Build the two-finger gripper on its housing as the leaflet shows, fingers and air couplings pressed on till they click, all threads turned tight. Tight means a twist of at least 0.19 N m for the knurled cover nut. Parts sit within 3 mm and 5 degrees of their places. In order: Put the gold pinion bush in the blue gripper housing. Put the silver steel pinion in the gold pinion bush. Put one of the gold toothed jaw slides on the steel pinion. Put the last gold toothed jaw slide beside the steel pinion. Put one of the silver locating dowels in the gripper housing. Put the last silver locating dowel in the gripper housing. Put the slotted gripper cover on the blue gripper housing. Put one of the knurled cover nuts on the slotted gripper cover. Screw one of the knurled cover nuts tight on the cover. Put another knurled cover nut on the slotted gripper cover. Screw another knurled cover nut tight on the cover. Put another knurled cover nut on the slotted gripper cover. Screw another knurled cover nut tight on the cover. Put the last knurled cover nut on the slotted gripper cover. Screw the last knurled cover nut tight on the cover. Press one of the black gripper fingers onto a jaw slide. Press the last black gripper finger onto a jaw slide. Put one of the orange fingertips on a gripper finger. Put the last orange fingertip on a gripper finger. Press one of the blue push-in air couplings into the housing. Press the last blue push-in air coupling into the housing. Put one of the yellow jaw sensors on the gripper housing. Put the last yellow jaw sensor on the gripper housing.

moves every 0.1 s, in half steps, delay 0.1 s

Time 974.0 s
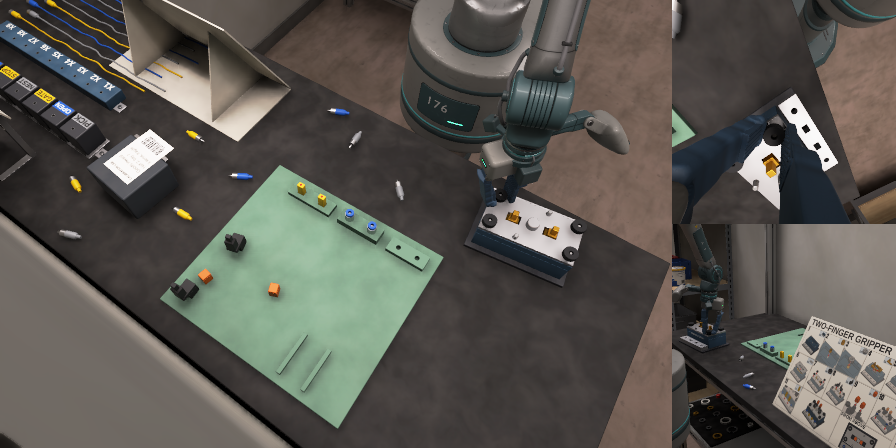C560 R577684371513599501599487511023e575543425

R496498488500624498500
R492498490499622498500
R490498492499614498500
R490498496499608499500
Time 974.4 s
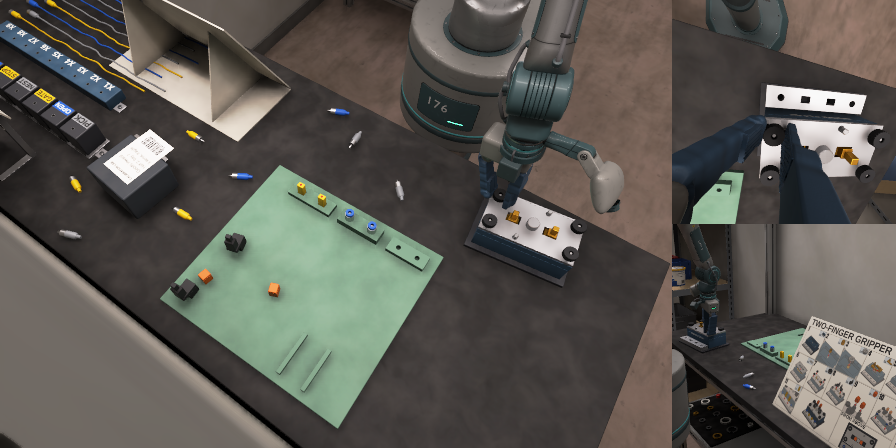C560 R576684368510599491571487431023e575541427

R489498498498602499500
R489498500498598499500
R489498502498596500500
R488498504498596500500
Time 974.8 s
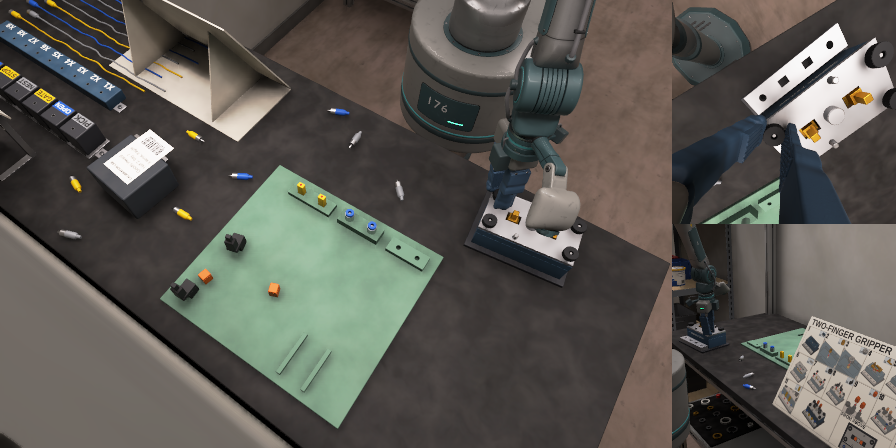C560 R573684367501599486506486401023e577541428

R489498506500598500500
R490498508500602500500
R490498510500608500500
R492498509500594500510
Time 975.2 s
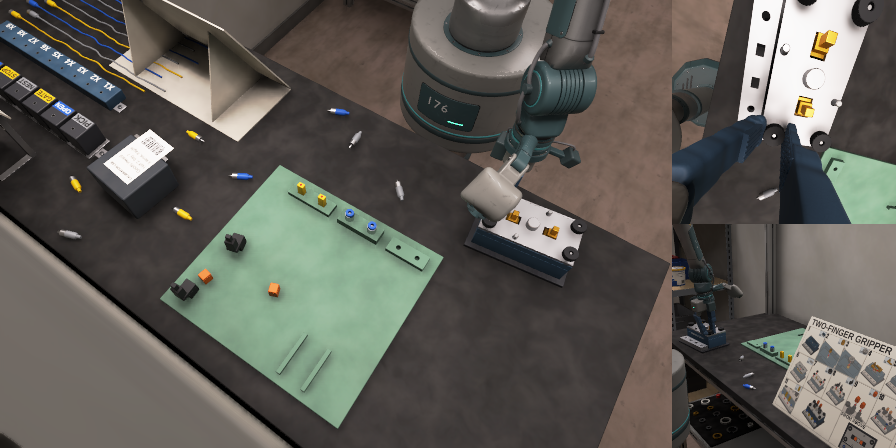C560 R571684368492599488441486420023e579541427

R495498506500554500506
R498498503500518500500
hold
R502498501500484500500
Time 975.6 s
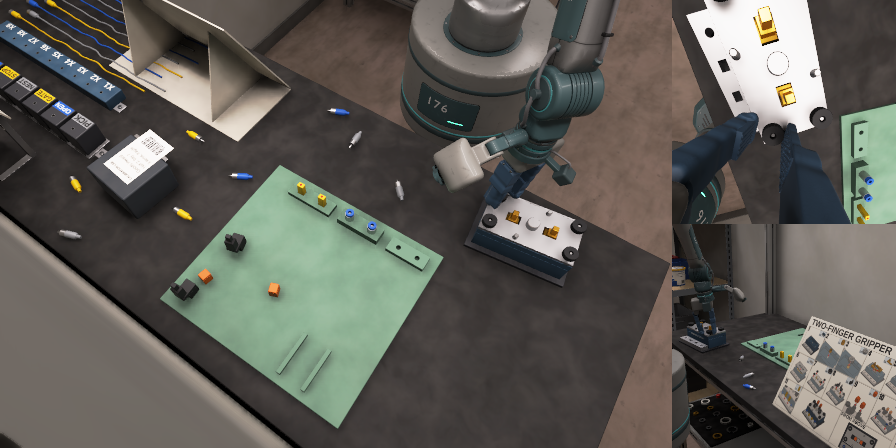C560 R570684369488599493413486453033e579541427

R501490494500444500500
R503484490499410502500
R507484490497396501500
R511488494497396500500
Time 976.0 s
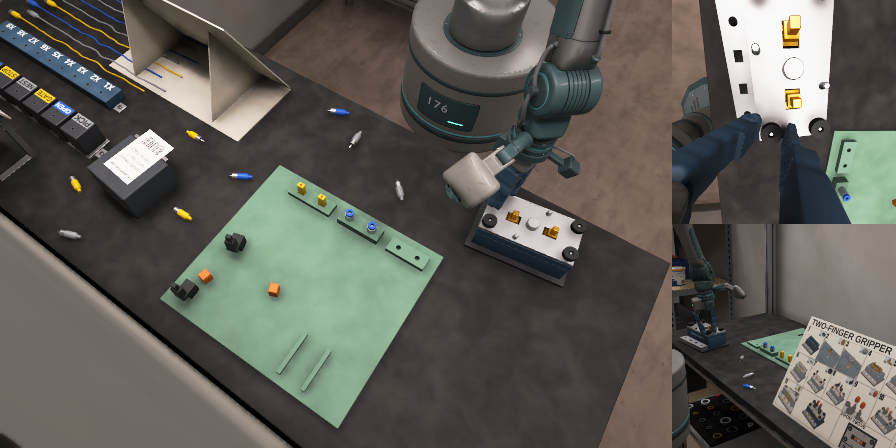C560 R570683367491599489434486427029e579541428

R512492496500398500500
R515496500500400500500
R515498502498400499500
R514498505498398498500
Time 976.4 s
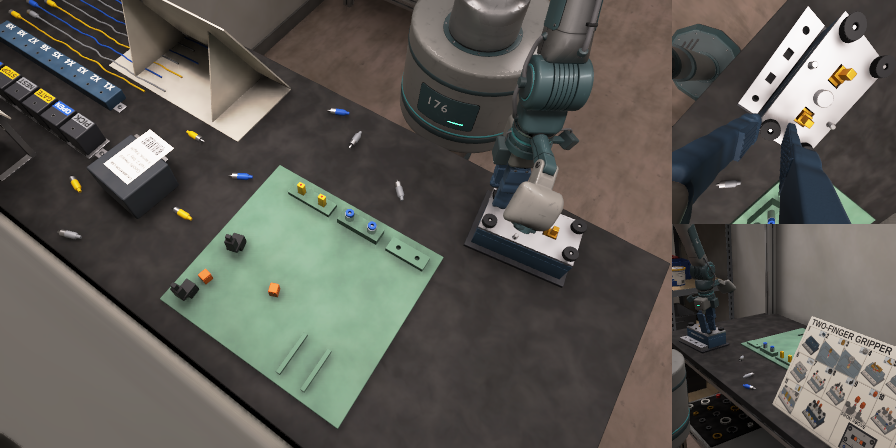C560 R573682366499599486499486401029e578540429

R513496509498394500500
R516498511500390500500
R513498514500388500500
R510498516500386500500
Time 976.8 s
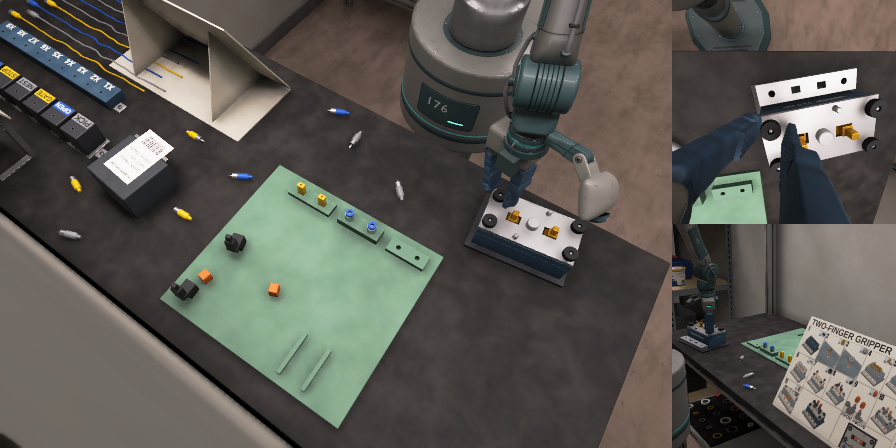C560 R576682367509599489566486427029e576540429

R505498519499386498500
R502498521501386497500
R500498521502386499500
R496498518500386500500
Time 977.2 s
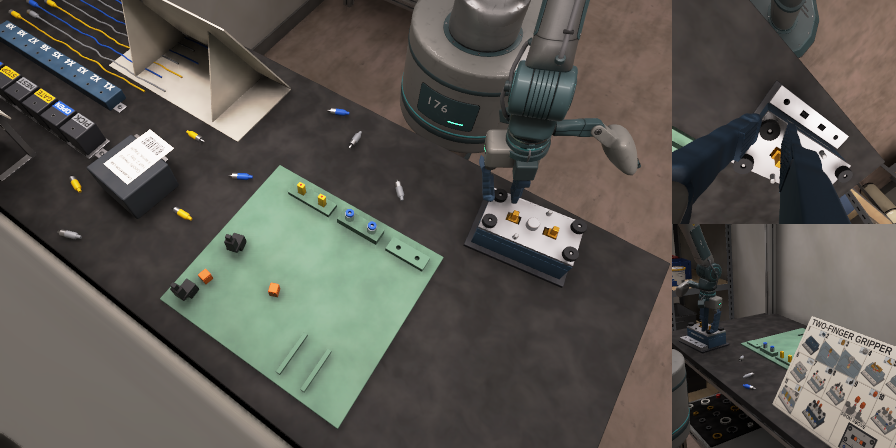C560 R578682371514599498599486497029e575541427

R494498517500388500500
R490498518500388500500
R487500515499386502500
R484502512499386502500
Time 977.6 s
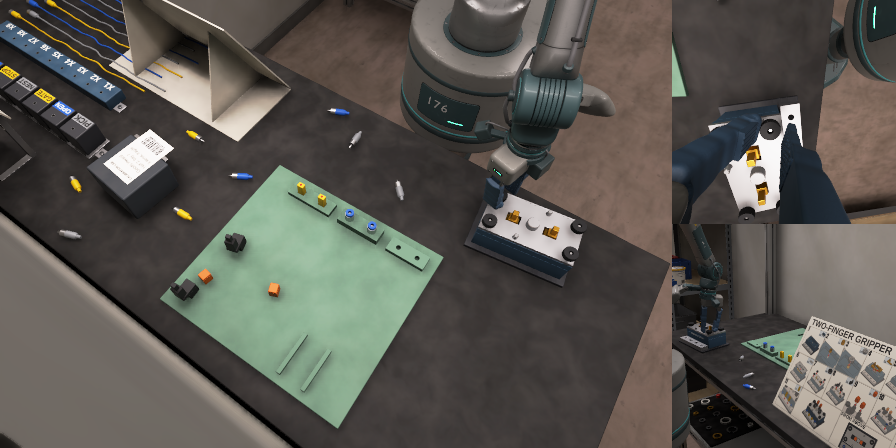C560 R577682374511599509571486570029e576542425

R483506508500388503497
R483506501501388502500
R483506498500388502500
R484504497500388502500
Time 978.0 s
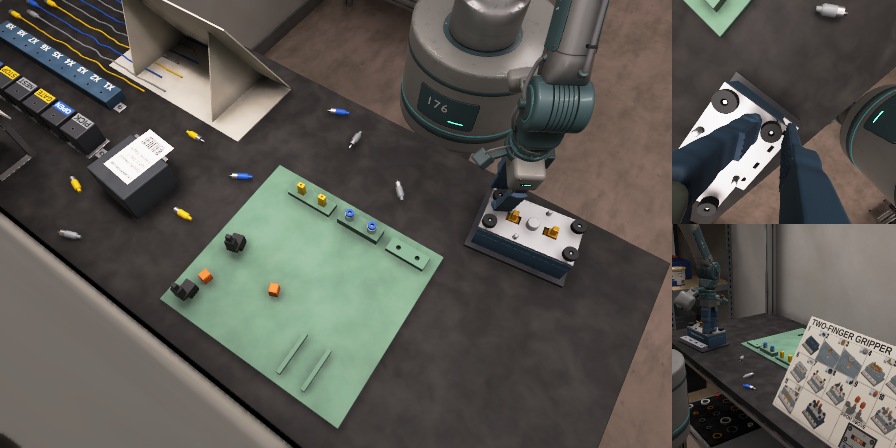C560 R573683375500599513498487599027e577543423

R490502498498412502473
R496500499499454502500
hold
R500498504500500500500
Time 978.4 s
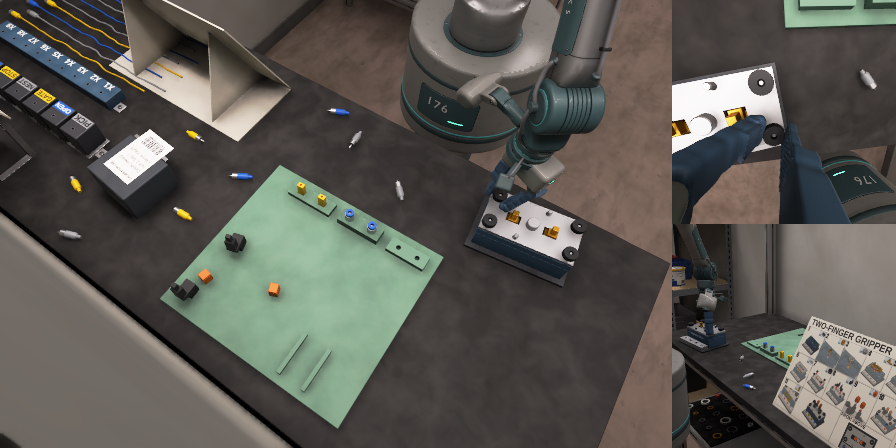C560 R571684373492599511442487581023e579544423

hold
hold
R505498508500550500500
R511498509500598500500
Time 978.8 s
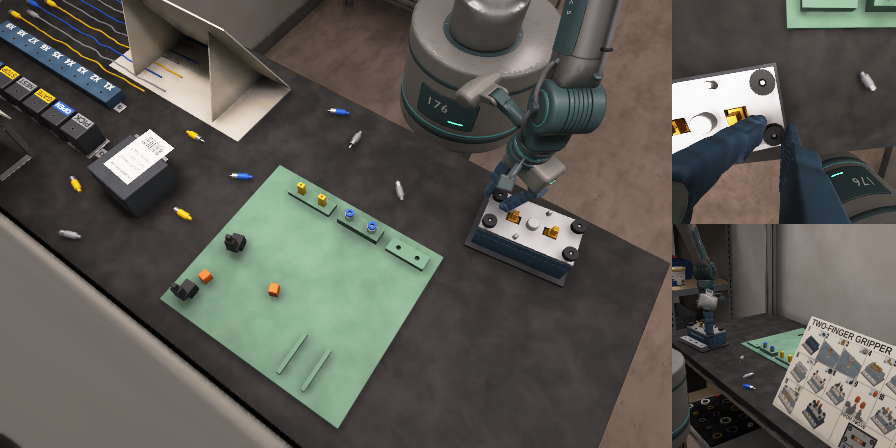C560 R571684373492599511443487581023e579544423

R514498507501624498500
R515498504500626498500
R516498500500626498500
R514498497502624498500
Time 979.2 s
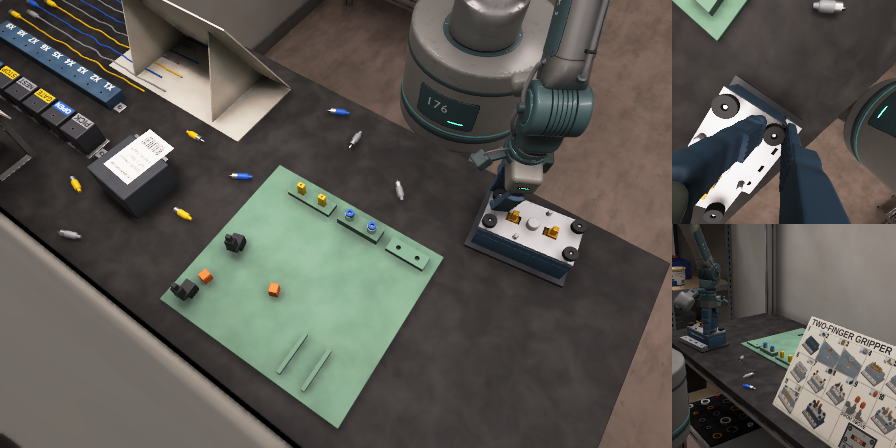C560 R574684374503599512525487596023e577544422

R513498494501622497500
R510498493500622497500
R508498491500624497500
R506498489501624498500
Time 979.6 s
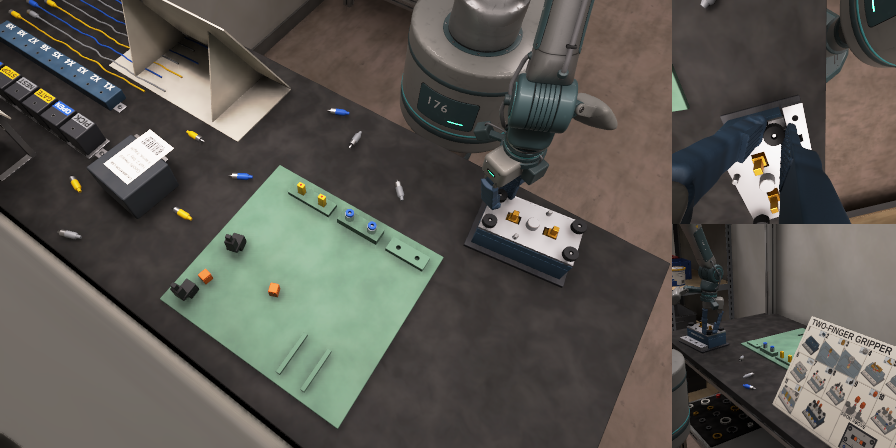C560 R576684372512599505590487542023e575543424

R503498488501624498500
R499498488500620496500
R498498490500600498500
R498498494499580498500
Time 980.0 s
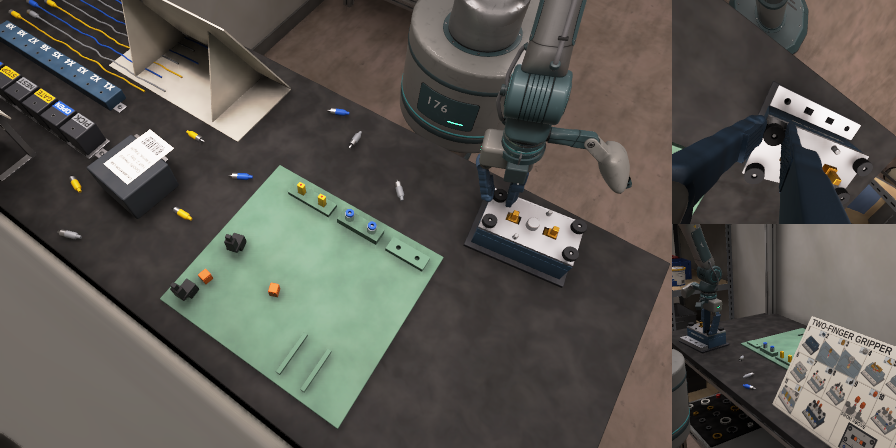C560 R576684369512599494590486460023e575542426

R497498495499568498500
R496498495499564498500
R494498497499564499500
R494498498498560499500
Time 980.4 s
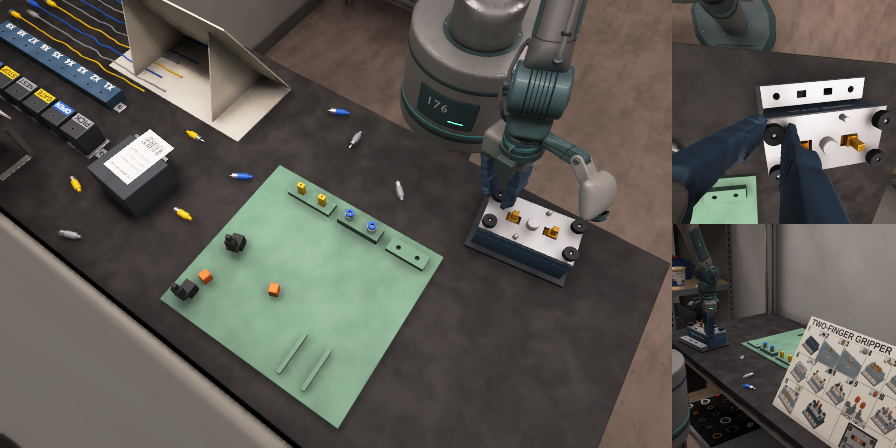C560 R575684368509599489561486422023e575541427

R496498500498540499500
hold
hold
hold
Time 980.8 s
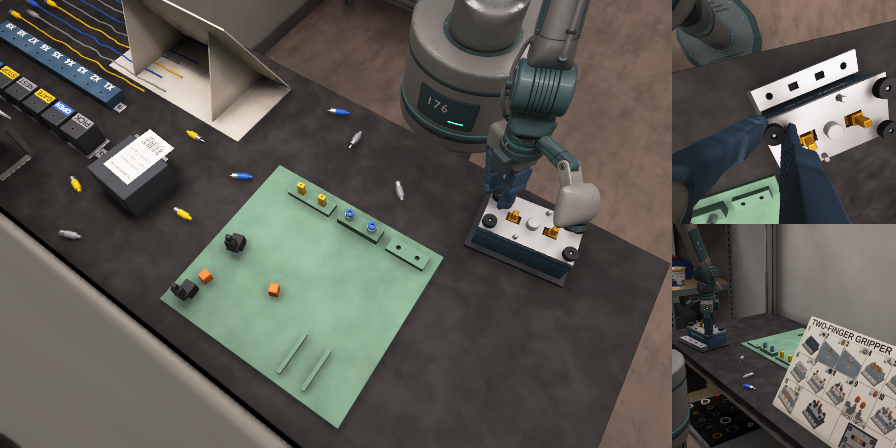C560 R575684368506599487541486410023e576541428

R499498502498516499500
R497498501500532500500
R496498501500540500500
R496498501500540500500
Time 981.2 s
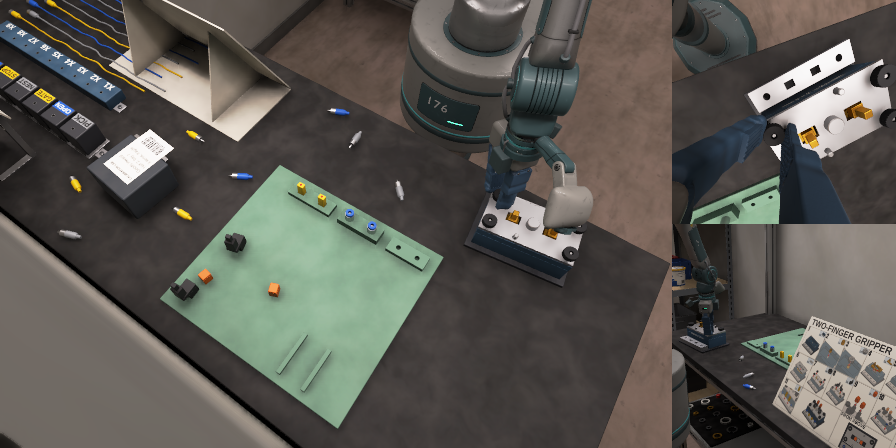C560 R574684368504599487528486405023e576541428

R496498501498540500500
R496498501498540500500
R496498502500532500500
R498498502500522500500
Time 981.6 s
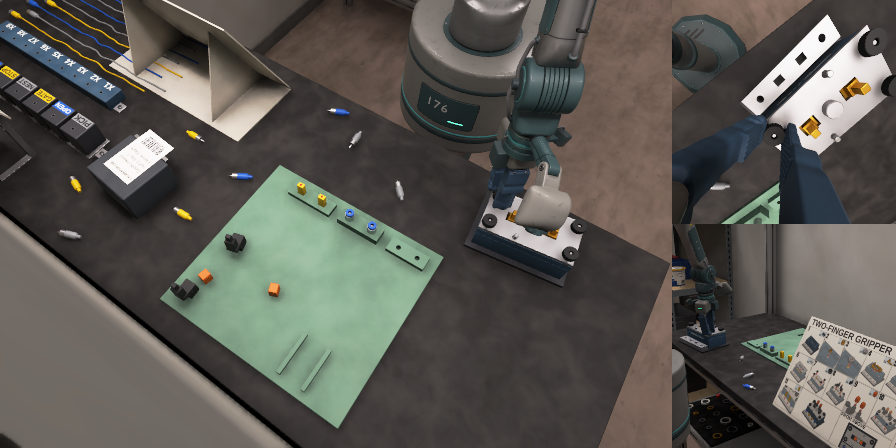C560 R573684367501599486501486401023e577541428

R498498502498516500500
R498498502498514500500
R500498502500498500500
hold
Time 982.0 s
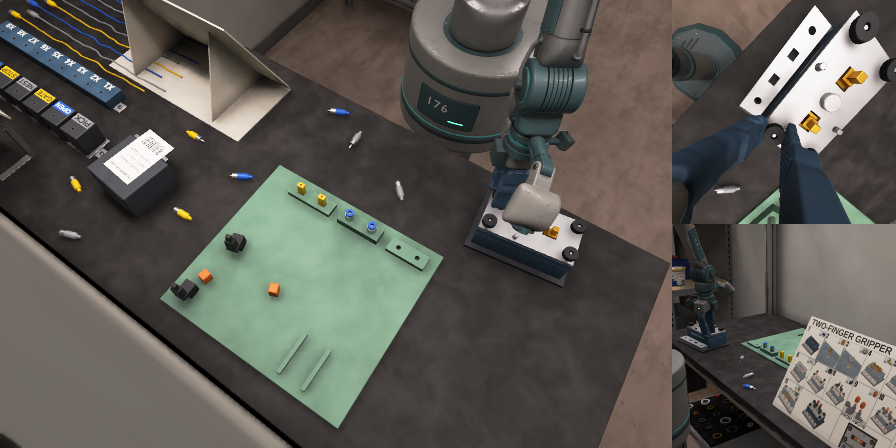C560 R573684367499599486492486401023e577541428

hold
hold
hold
R498498502498514500500
R496498502498528500500
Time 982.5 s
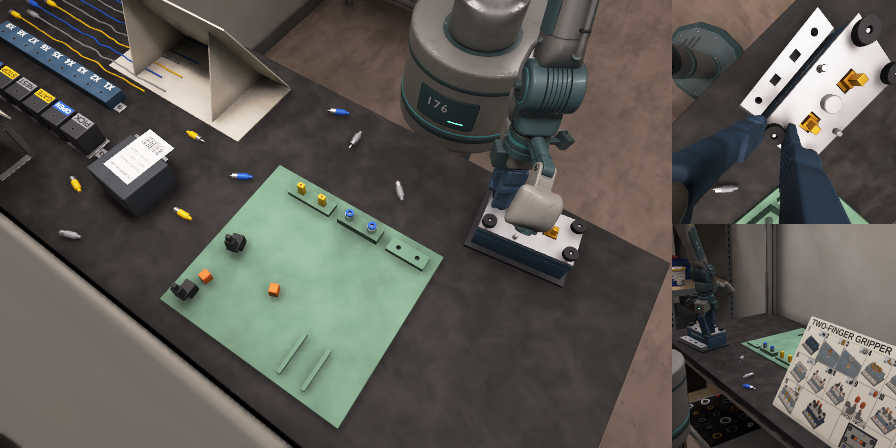C560 R573684367499599486494486401023e577541428

R496498503500526500500
hold
hold
hold
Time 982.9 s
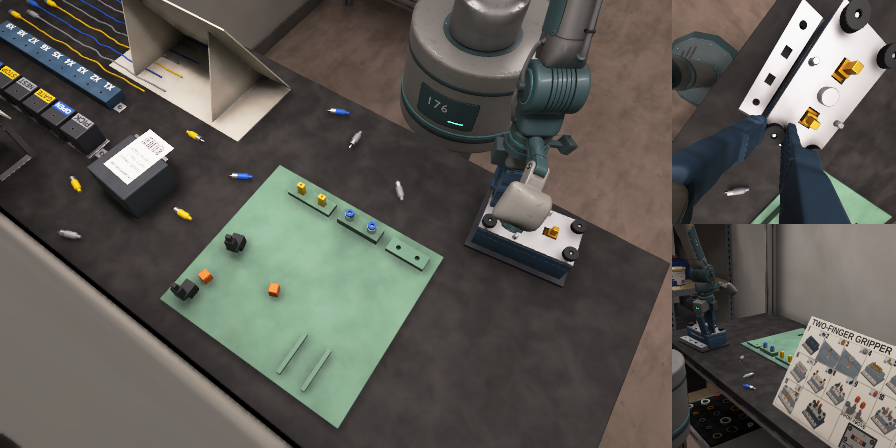C560 R573684367498599487482486403023e578541428

R499498502498518499500
R497498503500534498500
R495498504500542500500
R495498504500540500500
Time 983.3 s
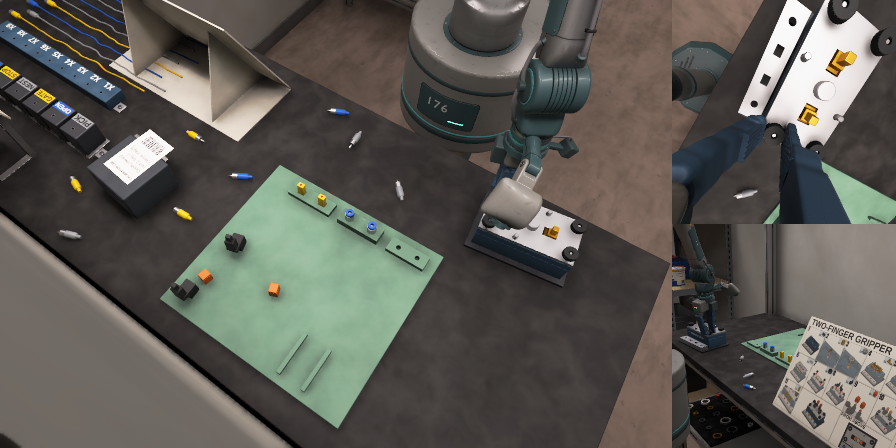C560 R572684368497599487468487406023e578541428

R495498504498528501500
hold
hold
hold
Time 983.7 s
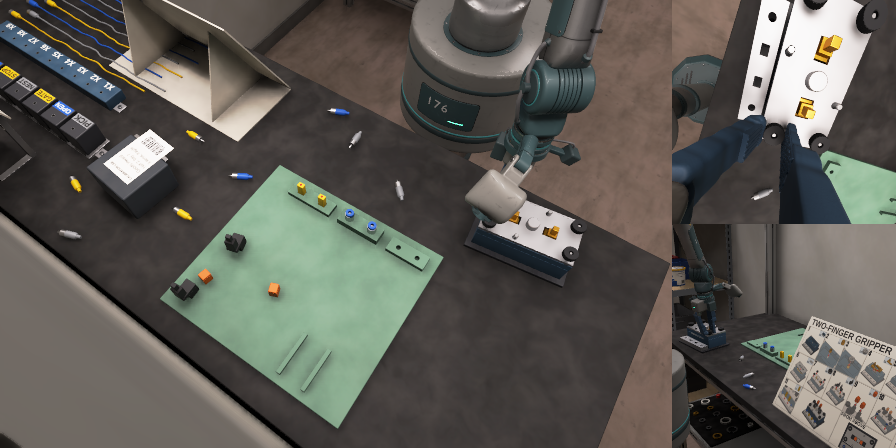C560 R572684368494599487454486412023e578541428

R499498503500500500510
R499498503500500500503
hold
R498498501
R498486501
R499468503
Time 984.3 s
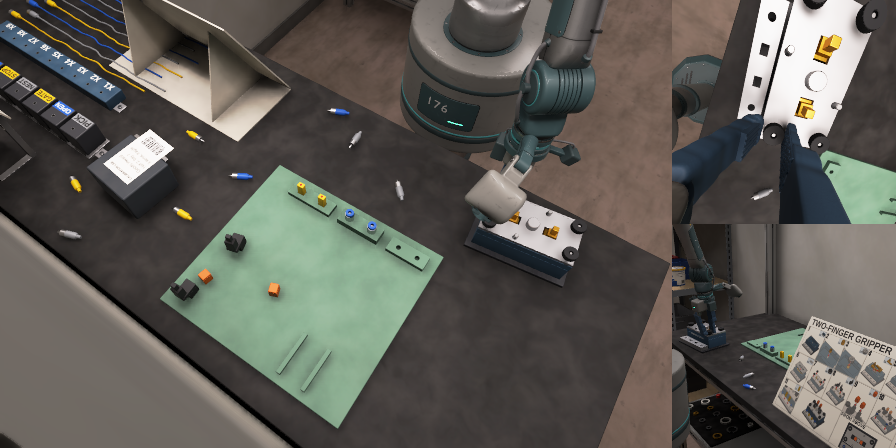C560 R572684368494599488454486412027e578541428

R511450498500494500505
R529442490500482500500
R557450474500468500500
R581466461500460500500
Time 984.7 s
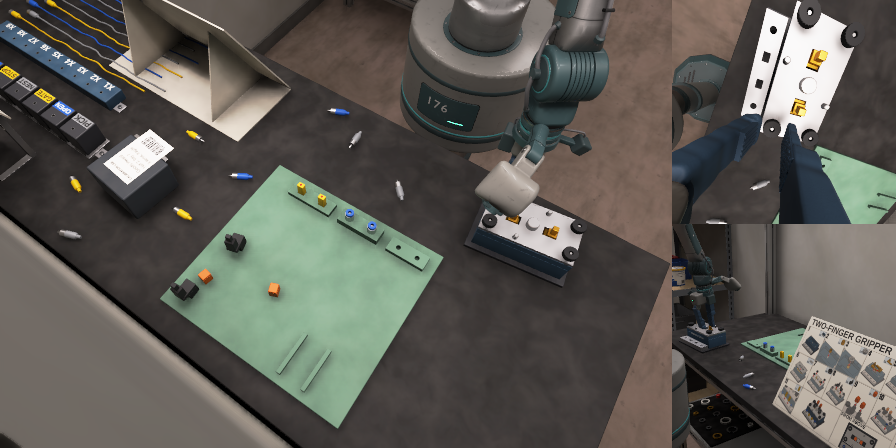C560 R574676367495599487458486410032e579538434

R598484454500456500500
R604494452499454498500
R598506456498456499500
R585516464498462498500
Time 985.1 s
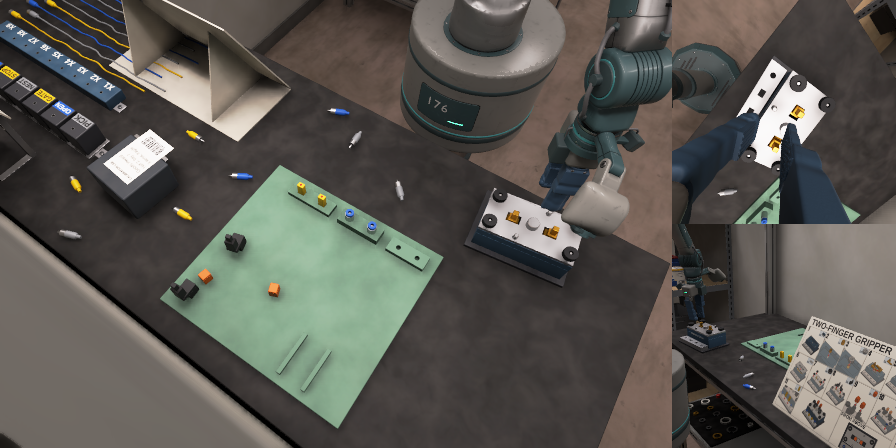C560 R592672357498599487487486402032e586539431

R560526475498470498500
R533534486498480498500
R512528494498488498500
R504514500
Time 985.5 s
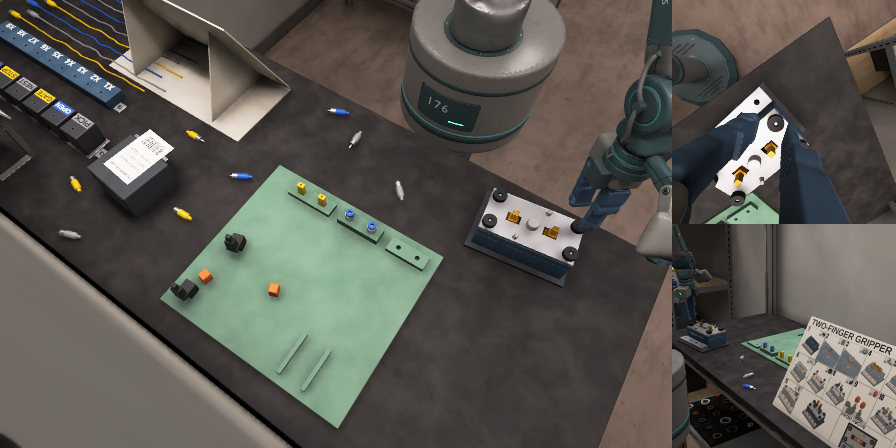C560 R605677351501599486509486401032e592543424

hold
R500498504
hold
R498506500
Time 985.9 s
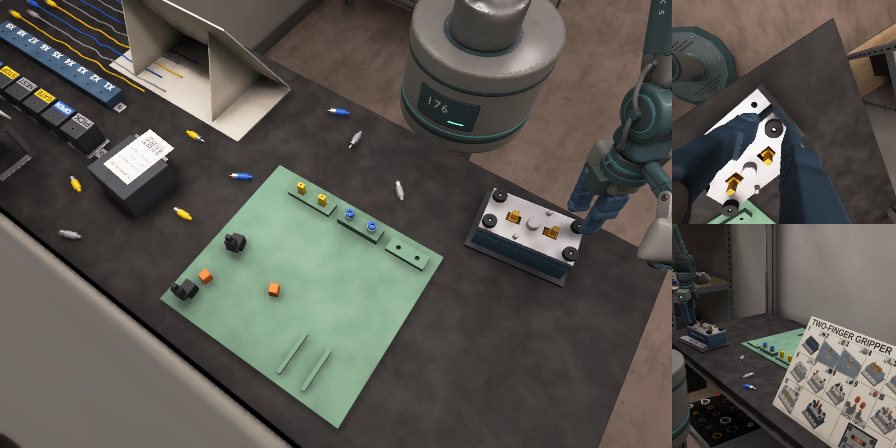C560 R606679351502599485511485402032e592544423

R496518496
R494524496
R496520498
R498512504500500500468
